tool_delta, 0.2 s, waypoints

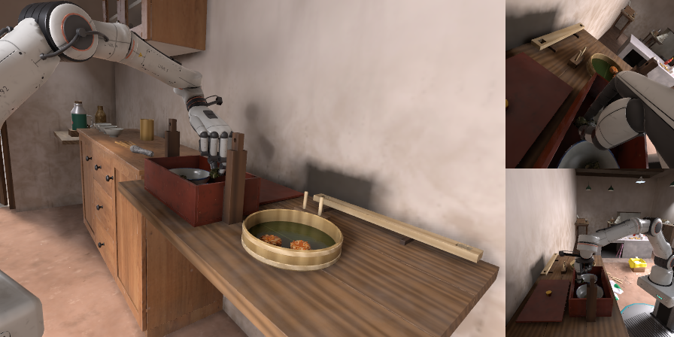R -92 208 888, 5 100 2, 68 -2 -73, 1, tips 21 49 177, 22 81 179, 9 62 102, -14 57 91, -30 56 82. Base. Camera 307, 2 22 98, 100 -8 0

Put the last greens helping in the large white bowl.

R486471498501497487499t500503499i501498499m500500501r500500500l501500500 B500500500
